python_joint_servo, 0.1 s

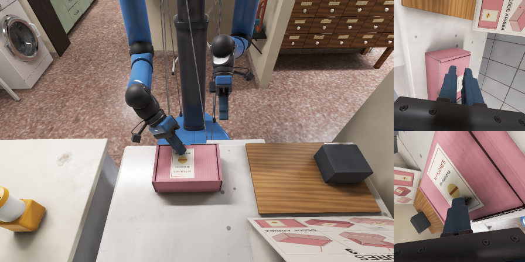R joints -8 9 93 31 -74 -138, 576 -36 90, 39 55 -74, -43 -61 -67, 0. L joints -23 -8 126 -18 -74 -74, 506 106 178, 74 0 -67, 67 -8 74, 14. Torso joints 760. Base. Camera 972 16 673, -63 0 -77, 1 100 -1
right.servo_j([-0.139, 0.164, 1.627, 0.535, -1.283, -2.411])
right.gripper.move(0.000)
left.servo_j([-0.400, -0.137, 2.206, -0.308, -1.291, -1.289])
left.gripper.move(0.014)
torso.move(0.760)
base.move(0.000, 0.000, 0.000)

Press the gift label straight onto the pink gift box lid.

right.servo_j([-0.139, 0.168, 1.636, 0.532, -1.295, -2.404])
left.servo_j([-0.398, -0.135, 2.204, -0.306, -1.290, -1.290])
